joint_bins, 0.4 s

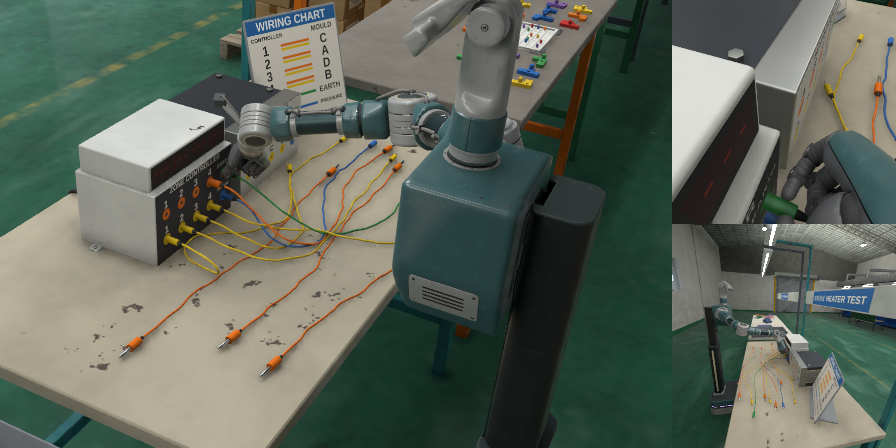R joints 66 49 -77 67 41 -67 130, 695 -411 959, 48 17 -86, 0 -98 -20, 5, tips 15 33 106, 18 61 109, 6 45 62, -10 43 56, -22 42 51. Torso joints 802. Base. Camera -222 1110 1948, 33 -78 -53, -90 -43 7

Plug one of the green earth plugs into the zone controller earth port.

128 143 119 191 117 131 122 40 129 124 128 127 135 127 128 128 135 128 126 134 128 127 132 128 128 128 128
